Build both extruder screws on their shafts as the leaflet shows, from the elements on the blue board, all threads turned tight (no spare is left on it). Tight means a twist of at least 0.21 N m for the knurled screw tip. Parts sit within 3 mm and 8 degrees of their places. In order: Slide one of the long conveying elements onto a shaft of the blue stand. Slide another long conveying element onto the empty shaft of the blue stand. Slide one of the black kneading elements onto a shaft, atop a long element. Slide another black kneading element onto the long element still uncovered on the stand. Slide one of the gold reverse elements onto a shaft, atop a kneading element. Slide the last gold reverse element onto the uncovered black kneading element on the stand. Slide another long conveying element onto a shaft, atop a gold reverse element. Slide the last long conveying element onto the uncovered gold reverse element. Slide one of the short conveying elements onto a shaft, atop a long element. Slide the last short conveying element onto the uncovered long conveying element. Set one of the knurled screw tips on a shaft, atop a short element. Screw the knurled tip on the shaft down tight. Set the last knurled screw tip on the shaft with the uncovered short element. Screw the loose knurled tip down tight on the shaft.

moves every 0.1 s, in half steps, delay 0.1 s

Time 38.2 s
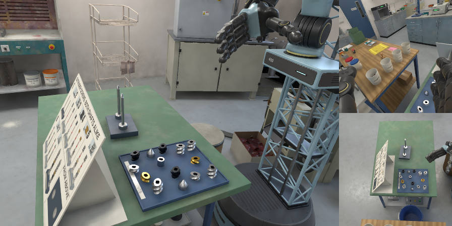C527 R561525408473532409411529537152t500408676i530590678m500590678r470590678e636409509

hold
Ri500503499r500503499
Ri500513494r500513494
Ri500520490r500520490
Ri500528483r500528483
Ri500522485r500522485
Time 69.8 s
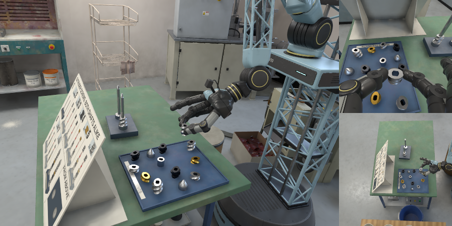C527 R522599426422559478473500596024t500475675i530597676m500522677r470595676e578451480

R436468577500494500500
R434466577m500483494
R434466577500494500500
R434466577
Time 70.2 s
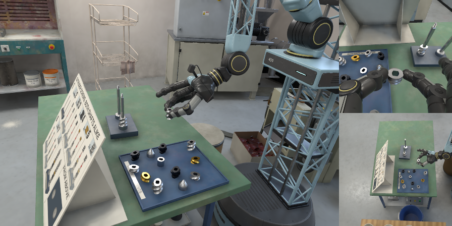C527 R508592442423559476470500595025t500475675i530594677m500522678r470595676e577444496

R436468577498494500500
R435466575498494500500
R434466577500494500500
R434466577500494500500
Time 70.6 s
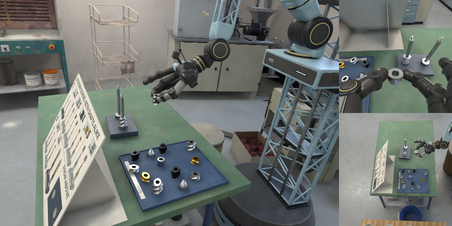C527 R495585457424559472466500594025t500475675i530594677m500523678r470595676e577440511

R437466575500494500500
R437468575500494500500
R435468575500494500500
R438474567
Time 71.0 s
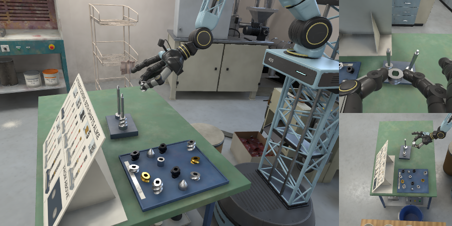C527 R481579472425559470462499593025t500475675i530594677m500523678r470595676e577437526

R444480554498496500500
R454492536
R464502520
R480508507
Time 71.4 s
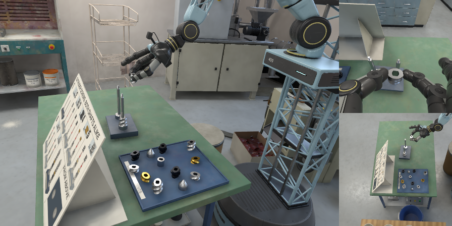C527 R471576482426559468460500592025t500475675i530594677m500523678r470595676e576438538

hold
R498500500
hold
R500500500
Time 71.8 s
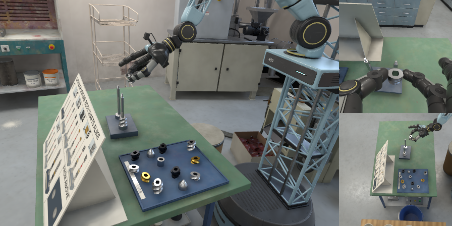C527 R468576483426559468460500592025t500475675i530594677m500523678r470595676e575440540

hold
R502498500503500497500
R500498500504500491500
R499496498505500489500
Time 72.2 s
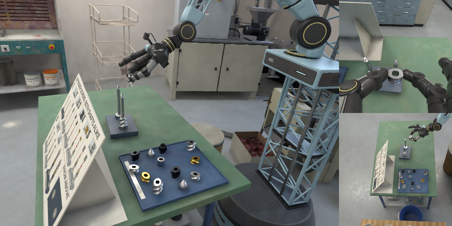C527 R469577483427560468460500592025t500475675i530594677m500523678r470595676e575440539

R498496500504500491500
hold
hold
hold
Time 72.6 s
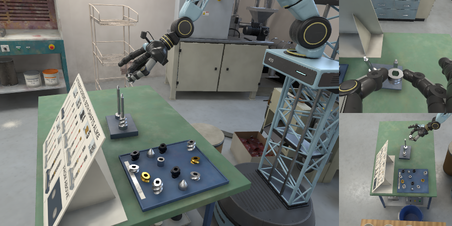C527 R468576483430565470460500592025t500475675i530594677m500523678r470595676e576438537

R487500495500498500500
R470500489
R457500483500498500500
R455498483500498500500t500511496m500484494
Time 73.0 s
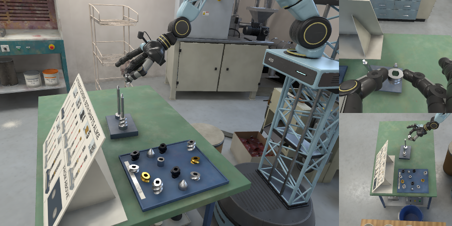C527 R464577481430565469459500591025t500475675i530594677m500523678r470595676e575440537

R462496487500498500500
R471500491
R481502493
R489508495
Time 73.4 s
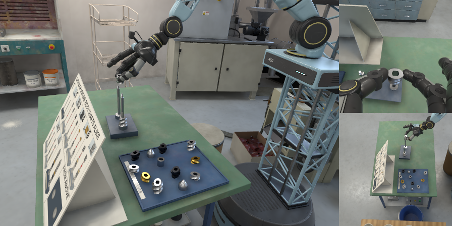C527 R457576478431565468458500591025t500475675i530594677m500523678r470595676e571443536

R495510497
R498512500
R500512500
R502514500
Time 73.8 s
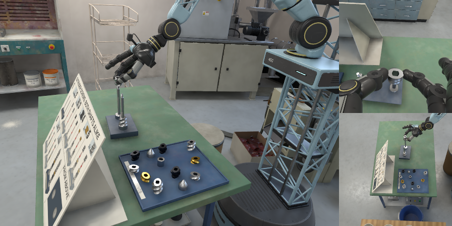C527 R456579478431565468458500591025t500475675i530594677m500523678r470595676e569445535

R502516500e493508496
R502518500e491510496
R500518500e490512498
R500524500e488514499
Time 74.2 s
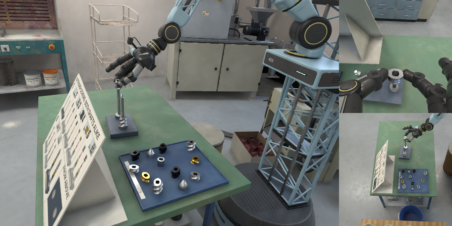C527 R456582478431565468458500591025t500475675i530594677m500523678r470595676e568447535

R502536500e482522500
R502548500e474530498
R502560500e467540498
R502566500t500512496m500482494e466546498
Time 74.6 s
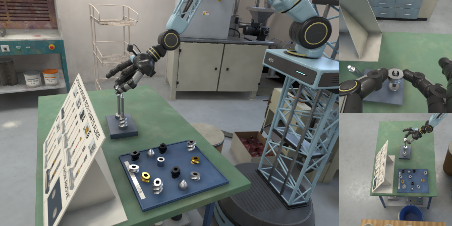C527 R456590478431565468458500591025t500475675i530594677m500523678r470595676e564451534

R502570500e466548498
R502568500e467548498
R502560500e472544497
R502550500e478538499
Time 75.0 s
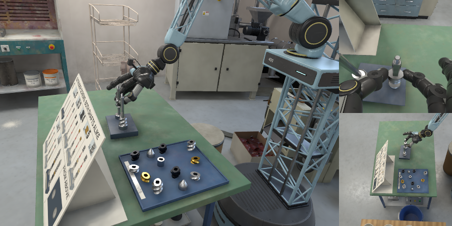C527 R456604478431565468458500591025t500475675i530594677m500523678r470595676e557461534

R502534500t500511496m500483494e484526498
R502524500e488518499
R502518500e492512498
R502514500e494510499
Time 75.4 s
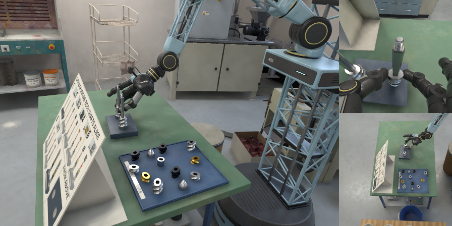C527 R456611478431565468458500591025t500475675i530594677m500523678r470595676e553467534

Re498506500
Rt500508497m500488496
Rt500503499m500496499
R502498500t500499500m500501500
hold
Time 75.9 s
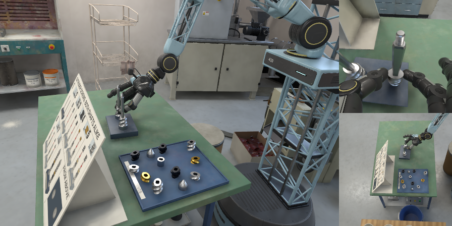C527 R456612478431565468458500591027t500474675i530594677m500524678r470595676e553468533

Rt500499500
Rt500499500m500501500
Rt500497500m500503500
Rt500493500i500510495m500506500r500510495
Ri500517491r500517491
Rt500496500i500517491r500517490
Ri500516489r500515490
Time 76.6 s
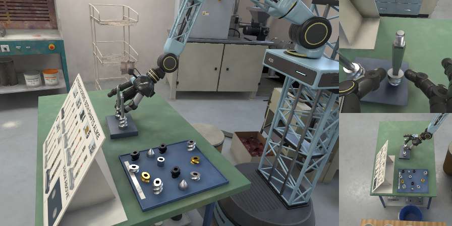C527 R456612478431565468458500591038t500468675i530602673m500530678r470603672e553468534

Ri500514489r500512491
R508496502i500512490m500498499r500512491
R522492510t500503499i500505496m500493498r500505496
R542488504500502502500t500500501i500504497m500499500r500504496
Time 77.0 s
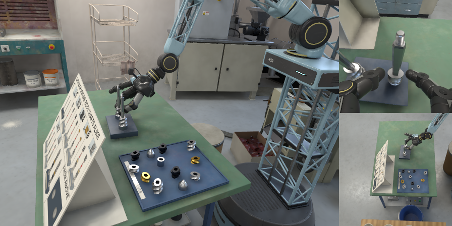C527 R457612478431565468458500591040t500467675i530621660m500531678r470621661e553468534

R562486488500508502500t500503500i500500501m500496500r500500499
R573486462500516502500t500500501i500502499m500503501r500503497
R572486439500520502500r500503497
R569490426501524502500r500503497
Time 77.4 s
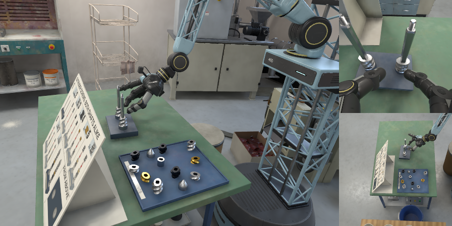C527 R468609476429564471463500593035t500469676i530624658m500527677r470620661e557461528

R565494419501526502500r500503497
R562494412501526504500r500503497
R561494410501526504500r500503497e537494371
R563494410501526504500e543498375
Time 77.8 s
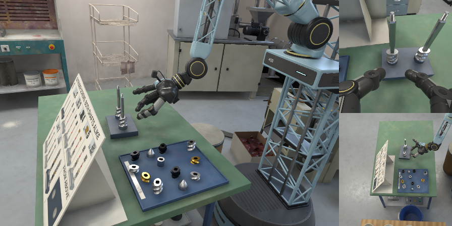C527 R481607460424562483478500598038t500468676i530625657m500530678r470619662e563457505

R564494406501526504500r500503497
R565496409501526502500r500503497
R563498410501526502500
R558504415501524502500r500505496
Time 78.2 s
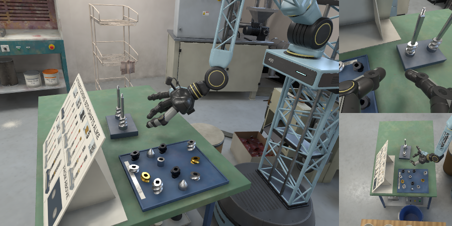C527 R494606443420560496495501600039t500468676i530625657m500530678r470616664e571457483

R548512427501522502500r500506495
R536520445501516502500
R522526468r500505496
R510524486r500505496
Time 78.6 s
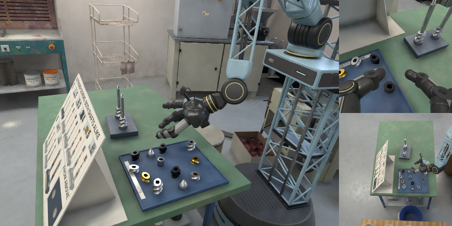C527 R504608429420559508510500600039t500468676i530625657m500530678r470618663e577462468

Rr500505496
R500504500r500503497
hold
Rr500502498
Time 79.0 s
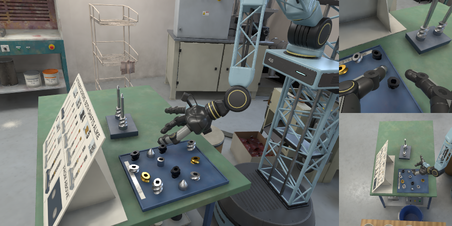C527 R506611427420559509511500599039t500468676i530625657m500530678r470623659e576465466

R500500500
R502510499500502500500
R503522497
R503534497
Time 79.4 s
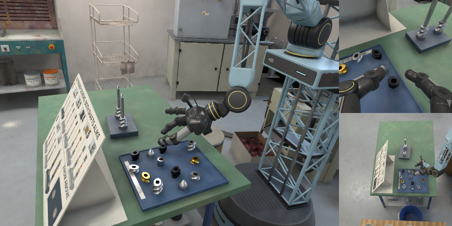C527 R506612427420559509511500599039t500468676i530625657m500530678r470625657e576466465

R500538500
R501534502
R502528500t500502500m500499500
R500522500t500505500m500496500
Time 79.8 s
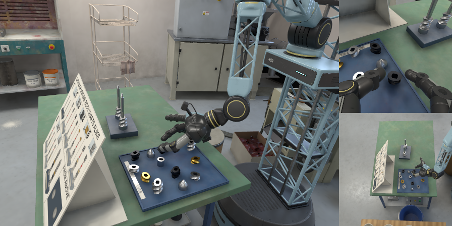C527 R506620426420559509512500599038t500468676i530625657m500530678r470625657e574472463

R500518500t500506500
Rt500505500m500496500
R500504500t500504500m500496500
Rt500502499m500498499
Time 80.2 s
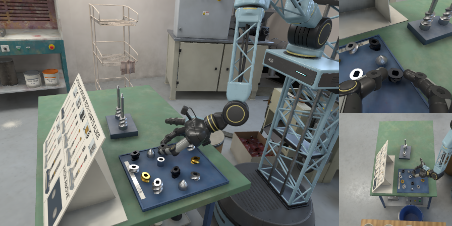C527 R506623426420559509511500599029t500473676i530625657m500526678r470625657e573475461

Rt500508497i500497502m500489496r500496504
Rt500514494i500494505m500479492r500493506
Rt500516494i500493506m500476491r500493506
Rt500517494i500492506m500475490r500492506
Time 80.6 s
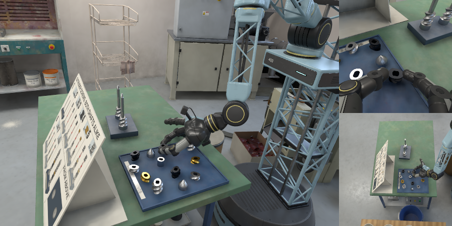C527 R506623426420559509511500599025t500475675i530621660m500523677r470620661e573475461

R500492500i500492506m500475490r500492506
R500478500i500492506r500492506
R497460505i500492505r500492505
R489442520500494500500i500492505m500476491r500492505
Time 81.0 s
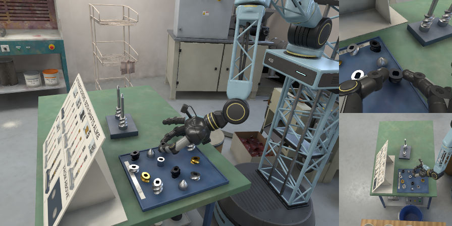C527 R506620426420559509511500599024t500476675i530612667m500523677r470611668e573473462

R478432538500488500500i500492505r500493504
R467432560500484500500i500492505r500492504
R457438574498480500500
R454444579498478500500t500515495m500477491r500494503
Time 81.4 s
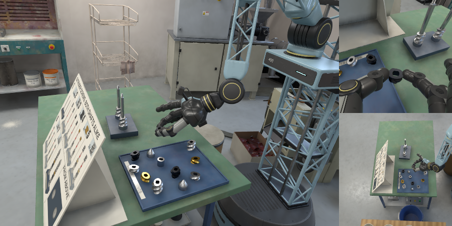C527 R501607435419559502503500600024t500476675i530602674m500523677r470602673e575461471

R453448583500476500500r500494503
R453448583500476500500
R451448583500476500500
R449448582498476500500t500514495m500478492
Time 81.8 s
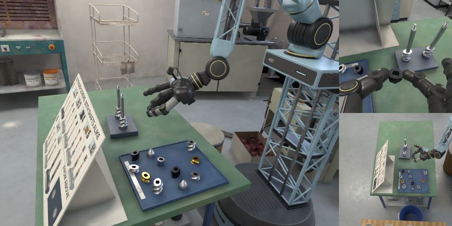C527 R491596451420559489486500599024t500476675i530599675m500523677r470595676e574450490

R452450581498476500500
R452450579498478500500e507466600
R453452575498478500500m500479492e508472593
R454454571498478500500t500513495e510476585
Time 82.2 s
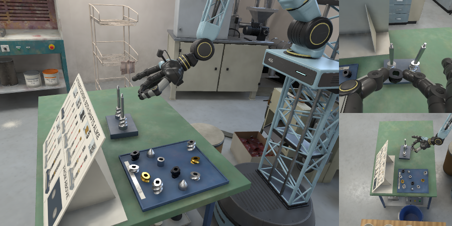C527 R481586467422559477471500596024t500476675i530599675m500523677r470595676e574442511

R454458569500480500500e511480573
R456462563500482500500e507488572
R459472552498484500500e500500578
R463488534498490500500e491510564
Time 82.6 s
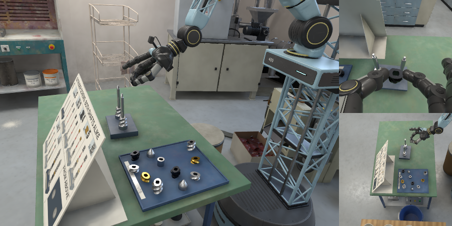C527 R472578479426559467459499591024t500476675i530599675m500523677r470595677e576438526

R471500520498494500500e487516538
R483504502e488512516
Re494506507
hold
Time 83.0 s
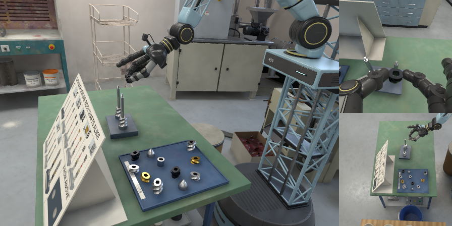C527 R467578483428559463455500589024t500476675i530599675m500523677r470595677e574440535

hold
hold
hold
R485498492
R468498486
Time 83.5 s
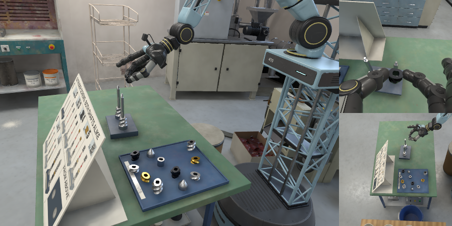C527 R467578483428559463455501589024t500476675i530599675m500523677r470595677e574440535

R458500479500498500500
R457500481
R466498486
R476500490
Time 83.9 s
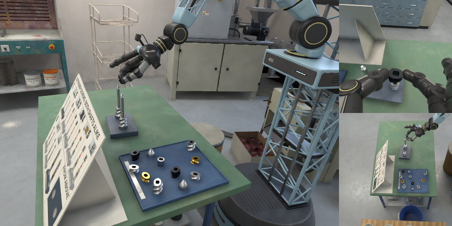C527 R460578479428559463454501589024t500476675i530599675m500523677r470595677e571444534

R489508493
R494510499
R498512500
R500512500
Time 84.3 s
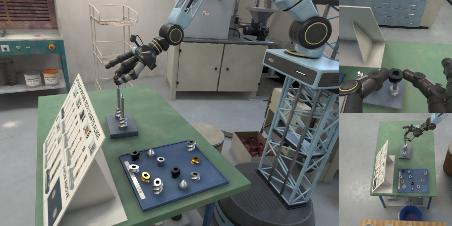C527 R456579478428559463454501589024t500476675i530599675m500523677r470595677e569446534

R500516500
R500518500
R500520500
R502520499
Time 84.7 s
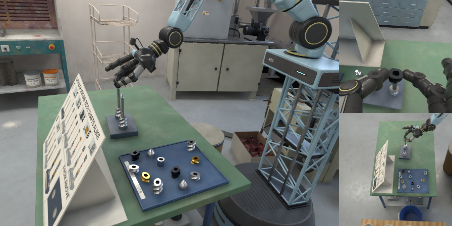C527 R456582478428559463454501589024t500476675i530599675m500523677r470595677e567448533

R502528500
R502538500
R500556500
R500564500e466544486
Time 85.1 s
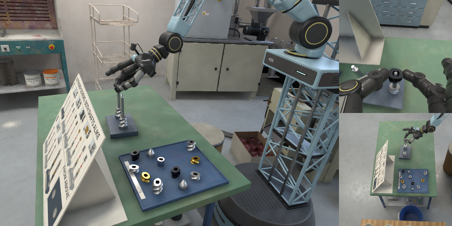C527 R456588478428559463454500589024t500476675i530599675m500523677r470595677e564452533

R500566500
R500556500
R502540500
R502528500
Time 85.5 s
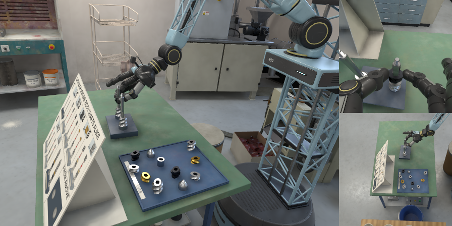C527 R456601478428559463454501589024t500476675i530599675m500523677r470595677e557460531

R500518498
R500514500
R500508500
Rt500510497m500483494
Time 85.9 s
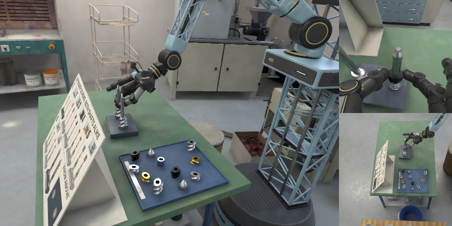C527 R456605478428559463454500589024t500476675i530599675m500523677r470595677e555464530

R500500500t500503499m500494498
Rt500499500m500501500
hold
R500498500t500499500
Rm500501500
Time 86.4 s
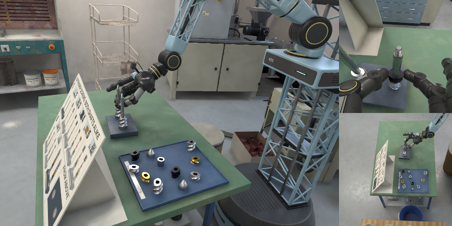C527 R456605478428559463454500589028t500474675i530599675m500525677r470595677e555464530

Rt500497500m500502500
Rt500493500i500508495m500505500r500510495
Rt500493500i500515491m500505500r500517491
Ri500515490r500519489
